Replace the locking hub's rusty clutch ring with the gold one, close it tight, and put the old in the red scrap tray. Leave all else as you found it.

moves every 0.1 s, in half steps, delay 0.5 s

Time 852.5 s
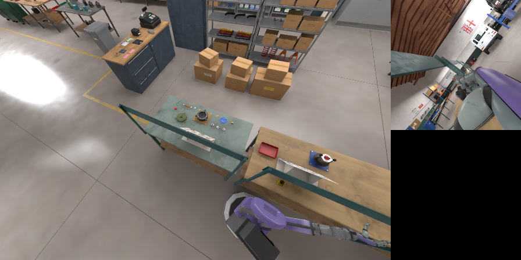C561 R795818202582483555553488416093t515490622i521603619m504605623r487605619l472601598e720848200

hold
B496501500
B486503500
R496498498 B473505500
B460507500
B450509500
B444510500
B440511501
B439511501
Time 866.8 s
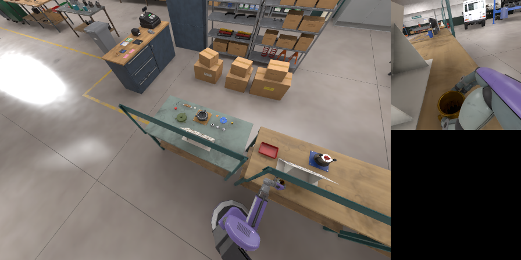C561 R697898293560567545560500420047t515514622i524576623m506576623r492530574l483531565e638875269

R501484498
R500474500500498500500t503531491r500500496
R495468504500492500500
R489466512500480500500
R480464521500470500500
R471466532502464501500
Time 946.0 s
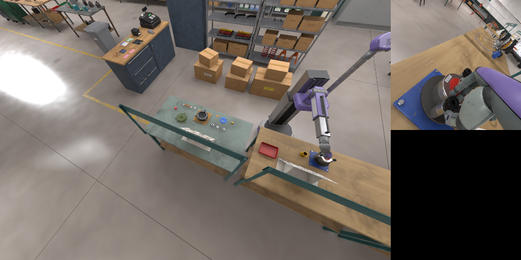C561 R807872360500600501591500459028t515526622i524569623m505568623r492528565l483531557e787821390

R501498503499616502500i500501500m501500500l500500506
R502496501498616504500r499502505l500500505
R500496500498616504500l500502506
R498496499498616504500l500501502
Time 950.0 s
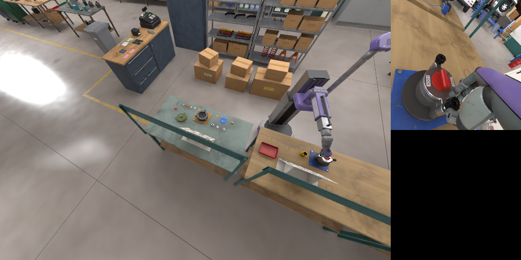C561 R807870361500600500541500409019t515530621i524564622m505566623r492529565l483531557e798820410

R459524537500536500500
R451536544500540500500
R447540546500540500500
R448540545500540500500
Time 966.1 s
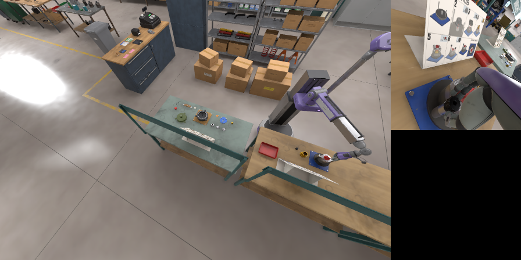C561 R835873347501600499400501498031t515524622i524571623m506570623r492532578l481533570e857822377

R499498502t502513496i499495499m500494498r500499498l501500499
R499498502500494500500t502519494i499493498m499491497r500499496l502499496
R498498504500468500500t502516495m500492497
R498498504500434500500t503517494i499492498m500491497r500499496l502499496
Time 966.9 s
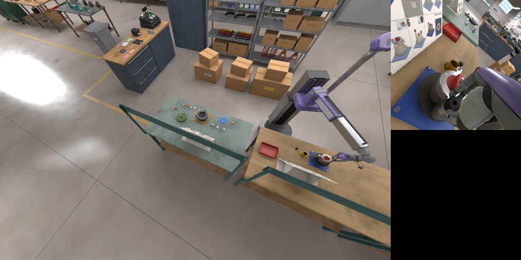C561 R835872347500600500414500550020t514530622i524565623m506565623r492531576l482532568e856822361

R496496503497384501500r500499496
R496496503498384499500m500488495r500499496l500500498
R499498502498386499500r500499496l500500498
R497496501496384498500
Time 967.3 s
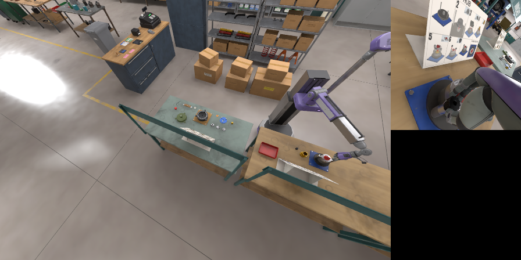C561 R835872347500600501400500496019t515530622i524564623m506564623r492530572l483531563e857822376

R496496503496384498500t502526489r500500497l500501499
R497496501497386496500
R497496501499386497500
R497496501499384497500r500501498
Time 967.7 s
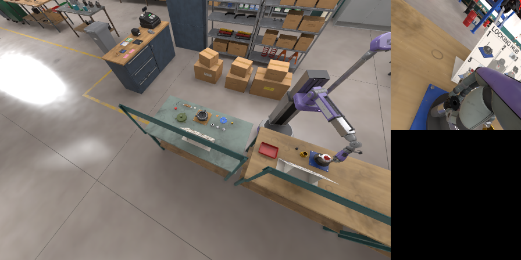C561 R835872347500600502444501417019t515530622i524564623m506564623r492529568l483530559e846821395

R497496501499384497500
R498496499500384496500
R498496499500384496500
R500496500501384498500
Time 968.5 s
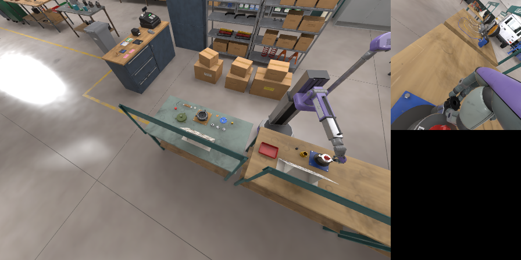C561 R835872347499600500588501452019t514530622i524564622m506564623r492529564l483531557e813821385

R499496502503452499500r500499500
R499496502503492499500i500501500m500501500r500500499
R499498502502532501500t499500500i500501500m500501500r500501500
R499498502500564500500t499498499i500503500m500503500
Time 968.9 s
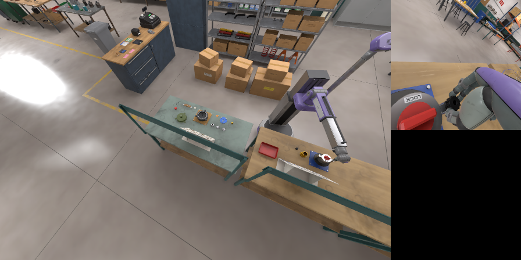C561 R835872347499600499598501522019t514530622i524564623m506564623r492529564l483531557e811821363

R498498504500590500500t500495499i500506500m500505500r500500503l500500504
R498498504500608500500m500504500r499499505
R498496504498614499500t501498500m500502500r499501510l500500508
R498496504498616499500i499500500l500499507
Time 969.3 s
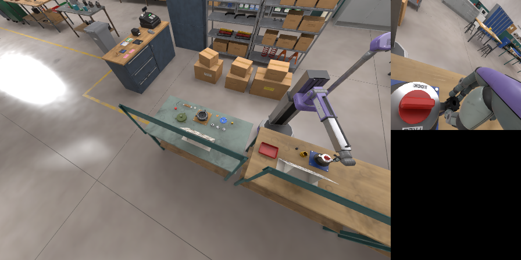C561 R835872347500600500584500554023t515528622i524566623m506566623r493529564l483531557e815821354

R498498504498616499500i499498500l500501507
R499498502497616501500r500501503l499501505
R498496504497616501500t500501500
R501496503497614501500r500501502
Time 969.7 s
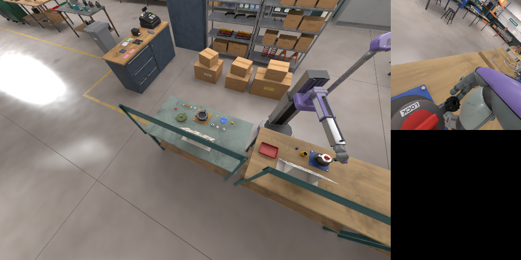C561 R835872347499600501599501490033t514524621i524572623m506571623r492528569l483531560e810821368

R501498503496614503500l500501502
R501498503498614504500
R499496502498614504500
R498496499498614504500
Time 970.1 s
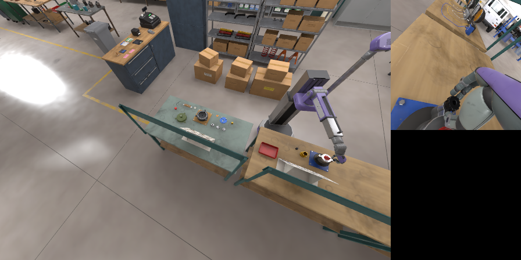C561 R835872347500600502559501419032t515524622i523570623m506571623r492530577l482532568e815821390

R500496500498616504500
R500498500498618504500
R499498502501618503500
R497498501501616503500
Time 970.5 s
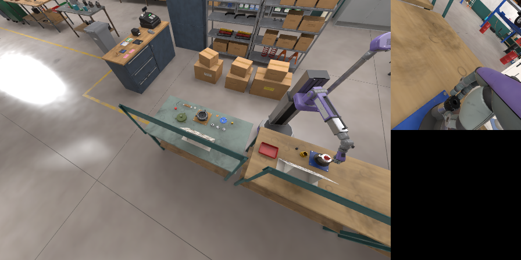C561 R835872348501600501481502402031t515524622i523570623m506571623r492531578l482532570e832821400

R497496501503614504500
R497496501504612502500m500498500
R500496500502600501500t500504500i500497500m500495500
R499496502502584501500m500495500
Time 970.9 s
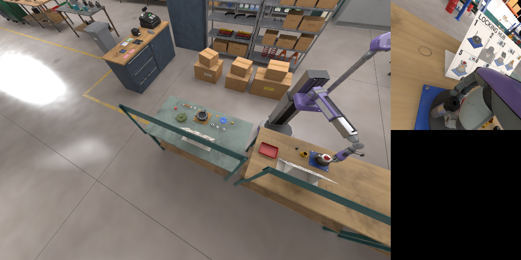C561 R835872347501600500420501440031t515525622i523570623m506571623r492531578l482532570e850821392

R499496502503550499500i500496500m500495500
R497498501503520499500t500500501i500496500m500495499
Rt501499500m500499499
R499498502i500496500
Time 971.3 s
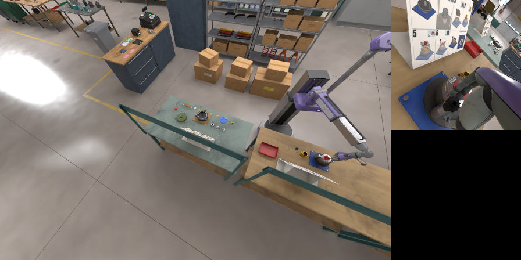C561 R835872347500600499404501526030t515525622i523570623m506570623r492531578l482532570e858821371

Rt501507498i500499500m500497499r500500499
Rt502517495i499493498m500491497r500499496l501499497
R499498502500482500500t502520493i499491497m500489496l502499496
R498498504500450500500t502518494i499491497r500499496
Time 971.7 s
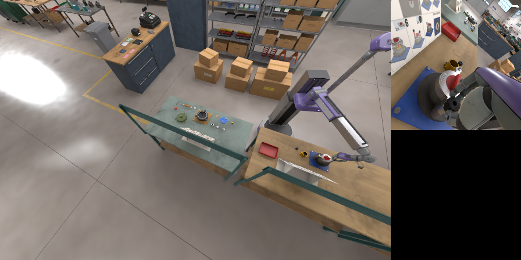C561 R835872347500600499416500554024t514527622i524566623m506566623r492531578l482532570e856821361

R498496504500420500500i498491498m499488496r500499496l502500496
R498496504498398499500t502518494i498490498r500499496l501499496
R496496503498388499500t501521492i498489497m500488495r500499496l501499496
R498496504498386499500t501524491i498487497m500487495r500499496l501499496
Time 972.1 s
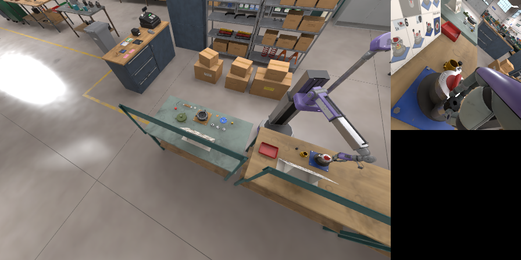C561 R835872347500600500415500553021t515529621i524565623m506565623r492531577l482532569e856822360

R499496502497384501500t501525490r500499496l501500496
R499498502498384499500r500499496
R498498504498384499500i498487496m500487494r500499496l500500498
R498498504496386498500
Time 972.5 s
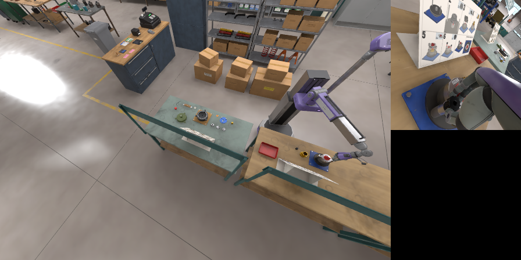C561 R835872347500600500400500506019t516529621i523564623m505564623r492530573l483531564e858821374

R498498504496386498500r500500497l500501498
R496496503499386497500
R497496501499386497500
R497496501499384497500t500524490r499501498
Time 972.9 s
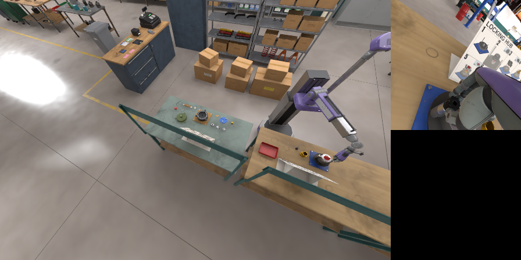C561 R835872347500600501429501430019t516530621i523564623m505563623r492529568l484530559e848821394

R497496501499386497500
R497496501500384496500
R497496501500384496500
R497496501502384496500
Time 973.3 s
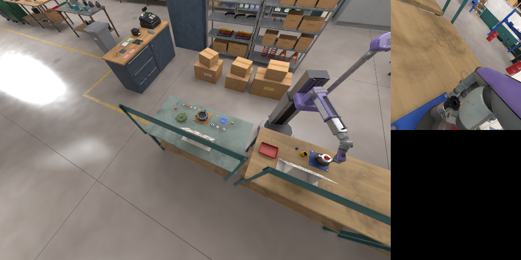C561 R835872347499600501503501400019t516530621i523564623m505564623r492528565l483531557e830821400

R497496501502384496500
R497496501503384499500
R499496502503390499500t500513496i499494499m500493498r500500499
R499496502503404499500t500499500i500499500m499500500r501500500
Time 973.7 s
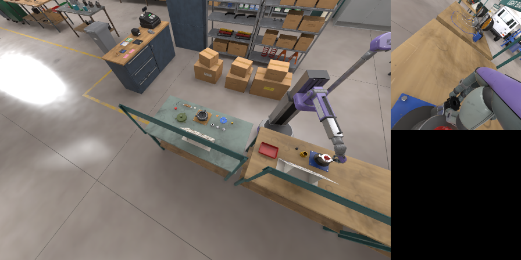C561 R835872347499600500583501444019t515530621i523564623m505563622r492529565l483531556e814821388

R499496502503432499500i500501500m500501500r499500500
R499496502503470499500r499500500
R497496501503514499500t499500500i500501500m501501500
R497498501502550501500t499500500i500501500m500501500
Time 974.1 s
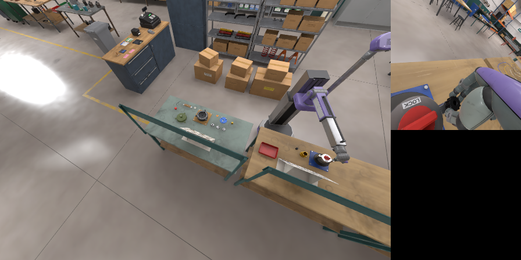C561 R835872347499600499597501522019t515530621i523564623m505563623r492529565l483531556e811821366

R498498504500578500500t499497500i500504500m500504500r500500499
R498498504500600500500m500504499
R498496504498612499500
R498496504498616499500i500500499m500502500r500500503l500500502
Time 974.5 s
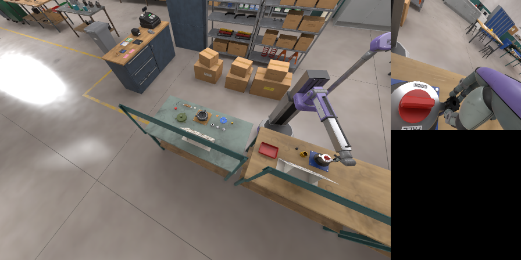C561 R835872347500600499582500558023t516528622i523566623m505565623r492529565l483531556e816821354

R498496504498616499500i501500500m501501501l500499506
R499498502498614499500i500501500r500502509l499500510
R501498503497614501500m501500500l500500506
R500498504497616501500r500502506l500500506
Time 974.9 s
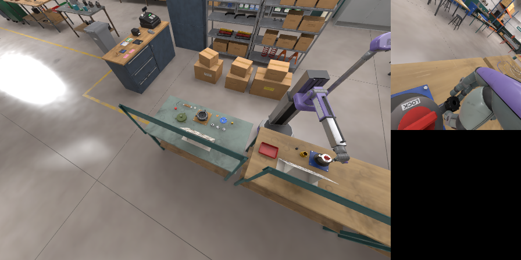C561 R835872347499600501599501511028t515525622i523569623m505568623r492529565l483531556e810821365

R500496504497614501500l500500504
R501496503499614502500r500501503l500502505
R502498501498616504500l500501502
R500498500498616504500l500501502
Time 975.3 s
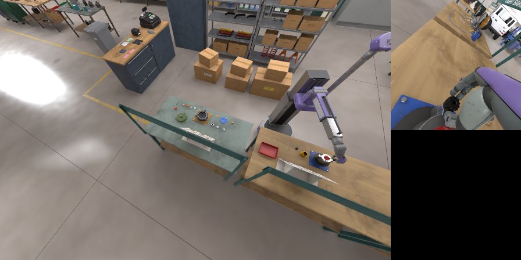C561 R835872347500600501567501426031t515525622i524570623m506571623r492530572l482531563e814821387

R500496500498614504500l500501502
R497496501500616504500
R497498501501616503500
R500498500501616503500l500500501
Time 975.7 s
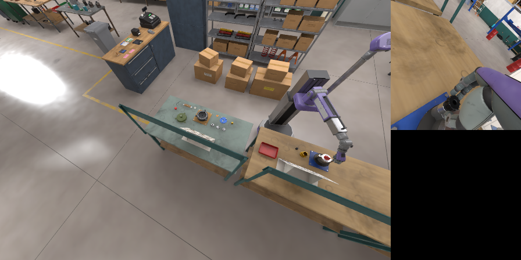C561 R835872347501600502491502400031t515525622i523571623m506570623r492531577l482532569e829821400

R500496500501614503500
R499496502504616502500
R499496502504608502500t500503500i500498500m500497500
R497496501504594502500t500505500i500497500m500495500
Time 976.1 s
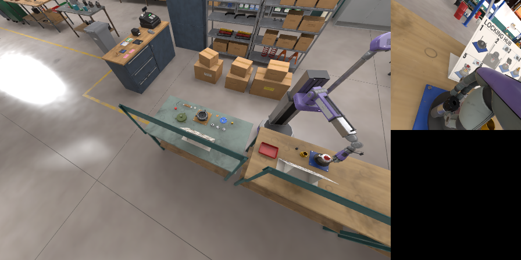C561 R835872347501600500420501440031t515525622i523571623m506570623r492532578l482532570e848821394

R497496501502566501500i500497500
R497498501503534499500t500504500i500497500m500495500
Rt501499500i500496500m500499500
R498498504
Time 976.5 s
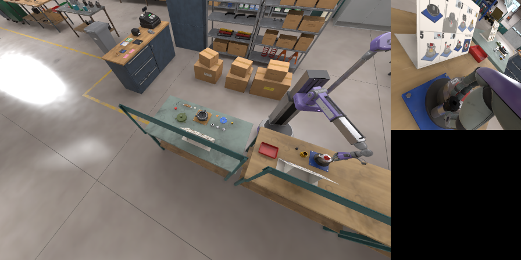C561 R835872347501600499400501508031t515525622i523571623m506570623r492532578l482532571e857821374

Rm500501500
R499498502500482500500t501512497i500497499m500494498r500499498l501500499
R499498502500450500500t502518495i499494499m500491497r500499496l501499496
R500496504500420500500t501515496l502499496
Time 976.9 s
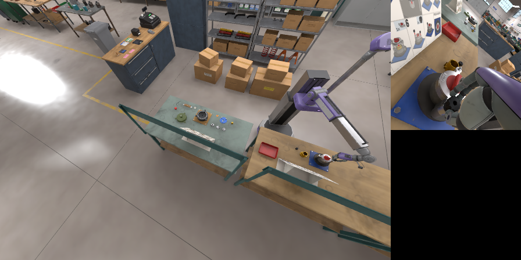C561 R835872347500600500416500554024t514528622i523567623m506566623r492532578l482532571e856821361

R498496504498400499500t501515495i499493498m500490496r500499496l502499496
R496496503498388499500t501517494i499491498m499489496r500499496l502500496
R498496504497384501500t501520492i499490497m499488495r500499496l501499496
R499496502497386501500t501523491i499490497m499487495r500499496l501499496
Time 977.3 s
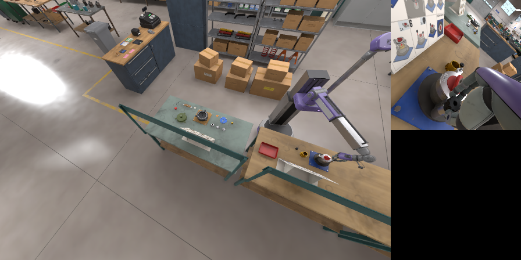C561 R835872347500600500414500550023t515528622i524565623m506566623r492532578l482532570e856821361

R499496502498386499500t501525489i498488496m500487494r500499496l500499496
R496496503498384499500r500499496
R496496503496384498500r500499496l500500498
R496496503496386498500i498488497r500499496l501501498
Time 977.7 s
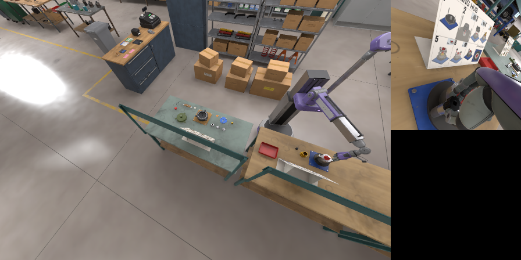C561 R835872347501600501403501475020t516529622i524564623m506564623r492530573l484531564e856821379

R496496503497384496500
R497496501499384497500t502524490r500500497l500501499
R497496501499386497500
R497496501499386497500
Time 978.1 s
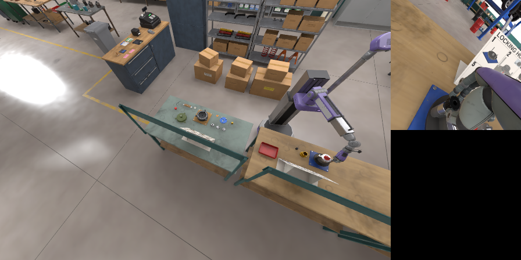C561 R836872347499600502453501412019t515530621i524564622m506564622r492529568l483530559e844821397

R497496501500384496500r499501498
R497496501500384496500
R498496499500384496500
R500496500501384498500
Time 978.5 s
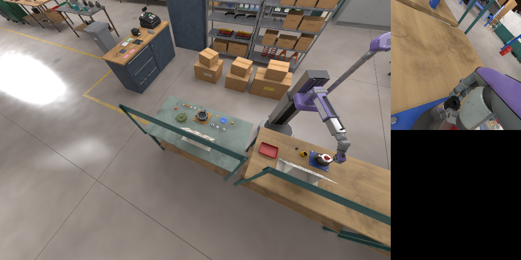C561 R835872347498600501534502406019t515530621i524564623m506564622r492528565l483531557e825821398

R500496500503384499500
R499496502503390499500t501513496i499494499m500493498r500500499
R499496502503404499500t499500500i500501500m500501500r501500500
R499496502503434499500t500499500r499500500
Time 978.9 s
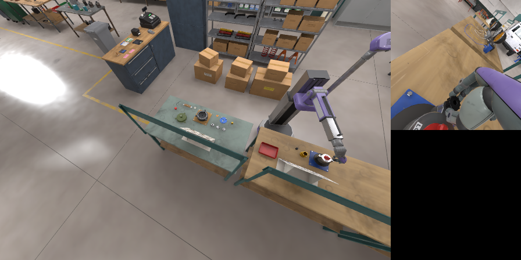C561 R835872347499600499592501461019t515530621i524564623m506564622r492529564l483531557e812821383

Rr499500500
R499496502503512499500t499500500i500501500m500501500
R499496502503550499500t499500500r500500499
R498496504500578500500t499497499i500504500m500504500
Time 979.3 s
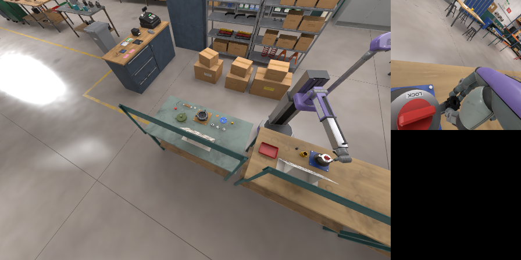C561 R835872347500600499592501539020t515530622i524565623m506565623r492529564l483531557e812821361

R498498504500600500500t500497499m500503500
R498498504498612499500i500502500
R498496504498614499500r500500502l500500502
R498496504498616499500t500499501m500501500r500501507l500499505
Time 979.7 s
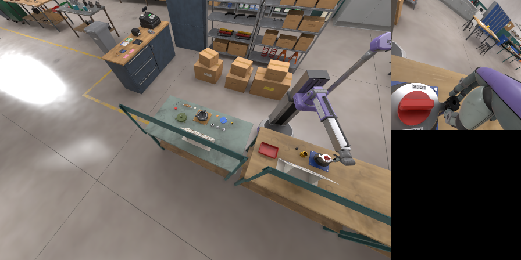C561 R835872347500600500585500553023t516528622i524566623m506566623r492529565l483531557e815821355

R499498502498616499500t500500501r500501506l500501509
R498498504497616501500l500500505
R500496504497616501500r500501503l500500503
R501496503497614501500r500501503l500501502
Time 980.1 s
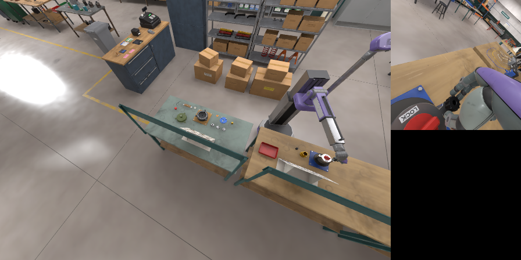C561 R835872347500600501598501480030t515525621i524570623m506569623r492529565l483531557e810821371

R501498503499614502500i500501500l500501503
R501498503498616504500r499501503
R500496500498616504500r499501504l500501505
R500496500498616504500r500500502
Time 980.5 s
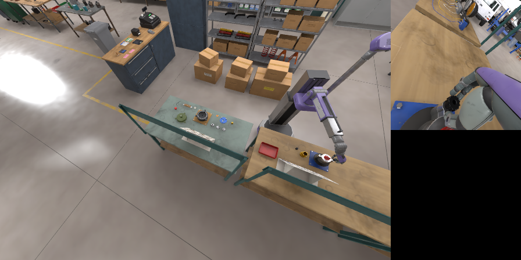C561 R835872347500600501551501414031t515524622i524570623m506570623r492530572l482531564e817821392

R500496500498616504500r500500502
R500496500501618503500
R497496501501616503500
R497498501501616503500
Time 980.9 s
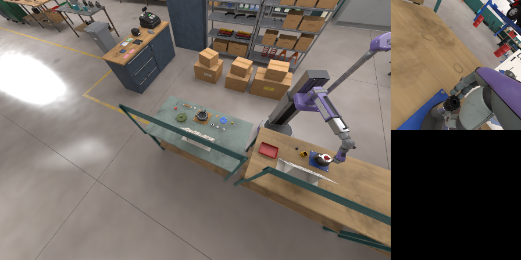C561 R835872348501600501471501404031t515525622i524571623m506570623r491531576l482532567e834821400

R497498501504616502500r500500499
R500498500504608502500t500504500i500498500m500497500
R499496502504594502500t500505500i500496500m500495500
R498496504502566501500t500505500
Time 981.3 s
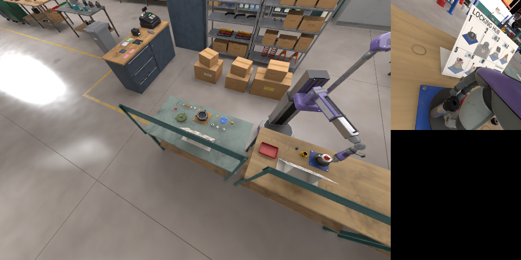C561 R836872347502600500410501457031t515525622i524571623m506570623r491531579l482532570e851821390

R497496501502532501500t501500500i500496500m500495500
R497496501503510499500t500499500i500496500m500495500
Ri500496500m501500500
R499498502i500495500
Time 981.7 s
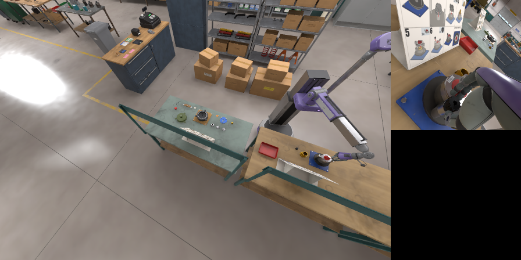C561 R835872347500600499404501526030t515525622i524570623m506570623r491531578l482532570e858821369

R499498502500482500500t501506499i499498500m500496499
R499498502500452500500t502516495i498494498m499490497r500499496l501500498
R501498503498422499500t503521493i498491498m499488496l501499496
R499498502498402499500t502520493i499489497m500488495r500499496l502499496
